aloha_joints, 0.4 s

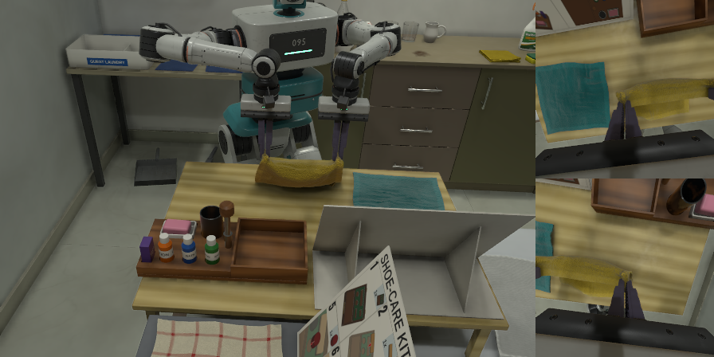R joints 118 51 -112 107 -72 86 -100, 434 -243 142, -1 1 -100, -47 -88 0, 4. L joints 102 -7 -95 51 -77 91 30, 528 -64 142, 2 -1 -100, -47 -88 0, 4. Torso joints 258. Base. Camera 1443 -703 809, -75 35 -56, 41 91 2
[1.779, -0.125, -1.661, 0.893, -1.344, 1.593, 0.522, 0.03, 2.065, 0.886, -1.948, 1.868, -1.260, 1.503, -1.743, 0.03, 0.258, 0.000, 0.000, 0.000]

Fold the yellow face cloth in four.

[1.742, -0.156, -1.681, 0.825, -1.424, 1.431, 0.494, 0.02, 2.016, 0.842, -1.988, 1.692, -1.285, 1.467, -1.883, 0.00, 0.259, 0.000, 0.000, 0.000]
